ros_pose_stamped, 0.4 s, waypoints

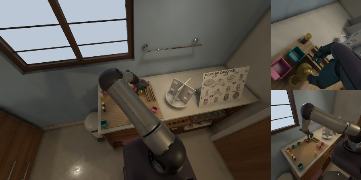R 612 -36 81, 0 0 -100, 25 -97 0, 36, tips 15 21 124, 24 73 126, 6 72 126, -10 40 66, -21 39 59. Base. Head -11 52. Camera 17 140 852, 60 -12 -79, -20 -98 0
pose: {position: {x: 0.6125, y: -0.0363, z: 0.0814}, orientation: {x: 0.992, y: 0.126, z: 0.001, w: 0.002}}
gripper: {position: 0.0364}
thumb: {thumb_x: 0.0153, thumb_y: 0.0210, thumb_z: 0.1242}
index: {index_x: 0.0238, index_y: 0.0725, index_z: 0.1257}
middle: {middle_x: 0.0059, middle_y: 0.0722, middle_z: 0.1255}
ring: {ring_x: -0.0097, ring_y: 0.0401, ring_z: 0.0657}
little: {little_x: -0.0211, little_y: 0.0393, little_z: 0.0592}
base: {forward: 0.0000, left: 0.0000, turn_left: 0.000}
head: {pan: -0.199, tilt: 0.908}

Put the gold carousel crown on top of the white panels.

pose: {position: {x: 0.6126, y: -0.0362, z: 0.0776}, orientation: {x: 0.992, y: 0.124, z: 0.000, w: 0.001}}
gripper: {position: 0.0341}
thumb: {thumb_x: 0.0153, thumb_y: 0.0229, thumb_z: 0.1242}
index: {index_x: 0.0238, index_y: 0.0705, index_z: 0.1257}
middle: {middle_x: 0.0059, middle_y: 0.0702, middle_z: 0.1255}
ring: {ring_x: -0.0098, ring_y: 0.0400, ring_z: 0.0659}
little: {little_x: -0.0209, little_y: 0.0394, little_z: 0.0593}
base: {forward: 0.0001, left: -0.0001, turn_left: 0.001}
head: {pan: -0.196, tilt: 0.908}
